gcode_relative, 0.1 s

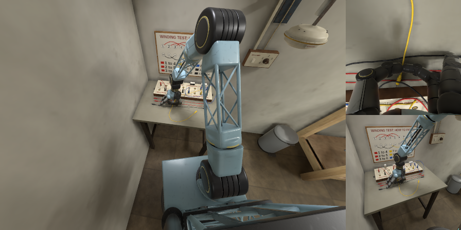R 689 117 7, 3 9 -100, 28 96 9, 0, tips 0 -12 156, 30 110 169, 0 6 157, -30 102 173. Base. Camera 13 195 786, 58 -7 -81, -12 -99 0

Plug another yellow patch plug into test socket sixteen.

G91 G1 X-6.2 Y3.6 Z3.5
M100 (middle) 0.0 -1.1 -0.5
